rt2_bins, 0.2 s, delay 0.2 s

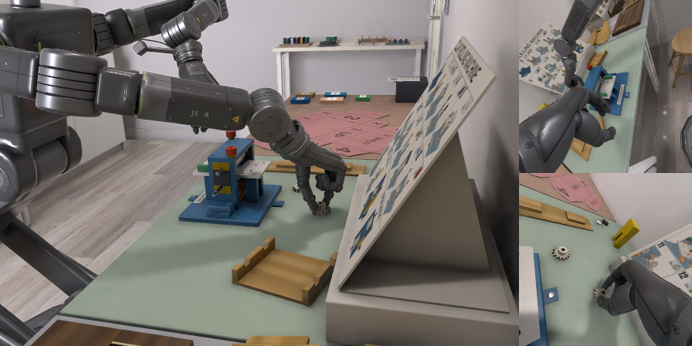R 702 -102 26, 4 4 -100, 71 71 6, 4, tips 15 33 124, 16 61 125, 6 44 66, -10 40 59, -20 38 55. L 402 36 133, 0 0 -100, -64 77 0, 29, tips 15 -25 124, 23 -69 126, 6 -69 125, -10 -40 66, -21 -39 59. Base. Camera 845 -948 402, -27 90 -34, 96 27 -5

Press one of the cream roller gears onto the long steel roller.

0 116 118 138 133 132 125 255 128 128 128 128 128 128 128 128 128 128 128 128 128 128 128 128 128 128 128 128 128 178 128 128 128 128 128 128 128 128 128 128 128 128 128 128 128 128 128 128
